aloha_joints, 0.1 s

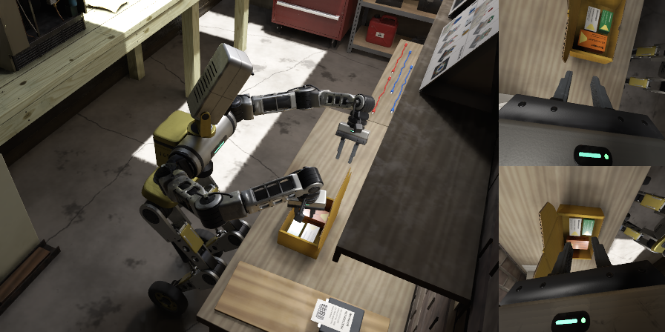R joints 116 31 -93 68 -60 101 -67, 503 -152 228, -4 25 -97, -95 -32 -4, 36. L joints 99 36 -69 63 -70 102 -53, 534 180 210, -1 -48 -88, -100 0 1, 35. Torso joints 285. Base. Camera 713 -1107 1347, -28 66 -70, 90 44 5
[1.727, 0.622, -1.199, 1.104, -1.219, 1.781, -0.932, 0.32, 2.026, 0.546, -1.619, 1.183, -1.044, 1.758, -1.165, 0.33, 0.285, 0.000, 0.000, 0.000]

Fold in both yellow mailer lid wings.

[1.740, 0.535, -1.214, 0.957, -1.250, 1.783, -1.005, 0.32, 2.022, 0.520, -1.633, 1.010, -1.045, 1.774, -1.076, 0.33, 0.285, 0.000, 0.000, 0.000]
